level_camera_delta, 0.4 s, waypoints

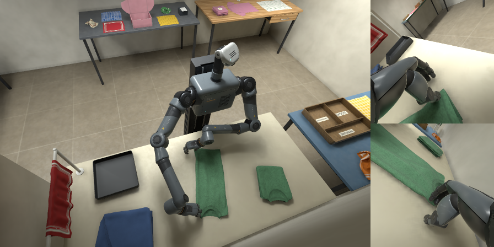R 85 1222 232, 5 100 1, 100 -5 -1, 40, tips 17 19 123, 26 75 125, 6 75 125, -15 75 121. L 93 1222 649, 4 100 0, 100 -4 -3, 40, tips 17 -18 123, 26 -75 124, 6 -75 125, -15 -75 121. Base. Camera 1252, 3 81 59, 100 -4 0

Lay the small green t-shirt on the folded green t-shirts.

R500442501500500506501t500499500i500500500m500501500r500500500 L515437499500500505500t500500500i500500500m500500500r500500500
